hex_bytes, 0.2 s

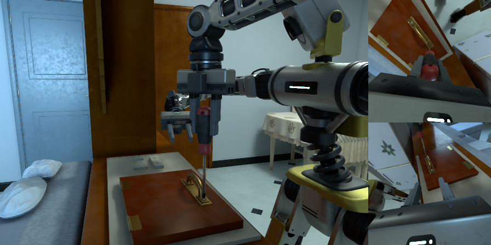R -8 184 762, 16 41 -90, -98 0 -17, 45. L 43 105 519, 0 100 -1, 84 0 -54, 33. Base. Camera 298, 0 17 98, 100 0 0

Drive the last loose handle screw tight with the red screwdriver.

80080080080080080096680980B8018047F2D9CFFB800800800
